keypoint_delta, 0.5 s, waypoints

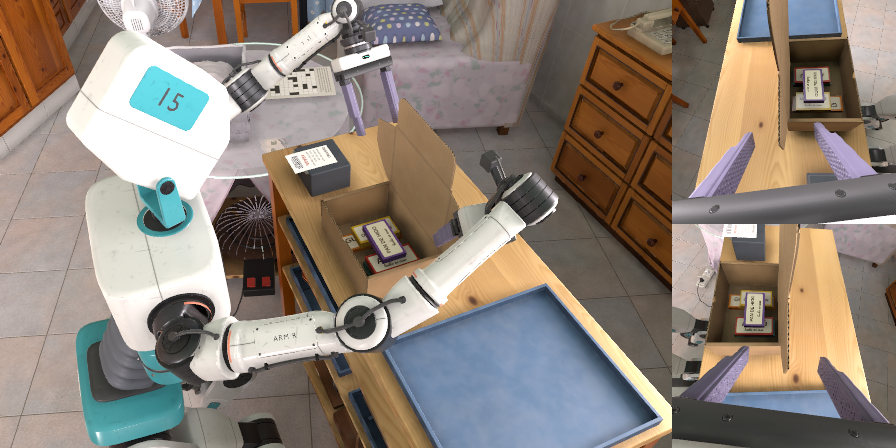R 248 786 761, -13 84 53, 97 0 24, 102. L 101 786 1113, 29 84 -47, -86 0 -52, 88. Base. Camera 1856, 0 71 71, 100 0 0

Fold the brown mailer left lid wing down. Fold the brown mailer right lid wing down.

R497504516554503506439503483 L509505486549502537438502466 B500500500
